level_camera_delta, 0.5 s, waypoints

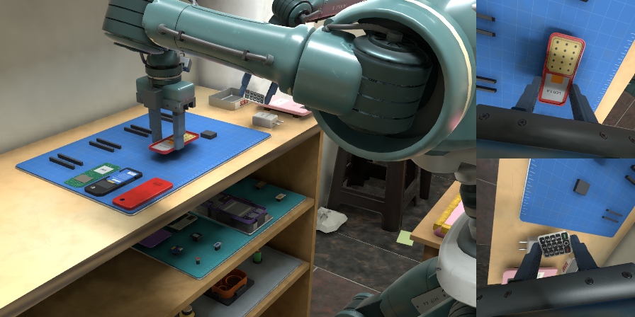R 41 368 1150, -32 92 24, -95 -33 1, 47. L -136 416 999, 0 100 0, 82 0 -57, 46. Base. Camera 458, 0 41 91, 100 -1 0

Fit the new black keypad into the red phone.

R500500500500500500497 L544500565500500500496 B500500500
